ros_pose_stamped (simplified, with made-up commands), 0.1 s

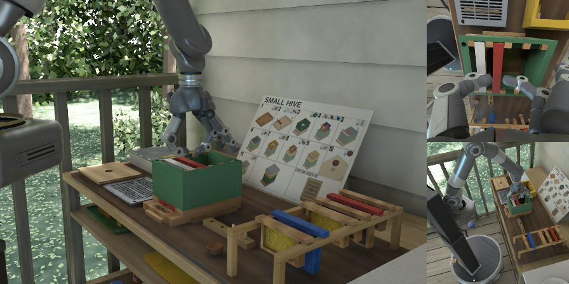R 475 -230 160, 0 0 -100, 81 -59 0, 19, tips 0 -23 158, 30 117 163, 0 20 161, -30 117 163. Base. Camera -542 -611 445, 93 30 -23, 30 -95 0
pose: {position: {x: 0.4749, y: -0.2296, z: 0.1602}, orientation: {x: 0.890, y: 0.455, z: -0.002, w: 0.001}}
gripper: {position: 0.0192}
thumb: {thumb_x: 0.0000, thumb_y: -0.0229, thumb_z: 0.1580}
index: {index_x: 0.0303, index_y: 0.1166, index_z: 0.1631}
middle: {middle_x: 0.0000, middle_y: 0.0195, middle_z: 0.1606}
ring: {ring_x: -0.0303, ring_y: 0.1173, ring_z: 0.1632}
base: {forward: 0.0000, left: 0.0000, turn_left: 0.000}

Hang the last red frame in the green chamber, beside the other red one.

pose: {position: {x: 0.4699, y: -0.2491, z: 0.1811}, orientation: {x: 0.891, y: 0.454, z: -0.002, w: 0.000}}
gripper: {position: 0.0184}
thumb: {thumb_x: 0.0000, thumb_y: -0.0219, thumb_z: 0.1580}
index: {index_x: 0.0303, index_y: 0.1227, index_z: 0.1583}
middle: {middle_x: 0.0000, middle_y: 0.0191, middle_z: 0.1607}
ring: {ring_x: -0.0303, ring_y: 0.1227, ring_z: 0.1579}
base: {forward: 0.0002, left: 0.0000, turn_left: 0.000}
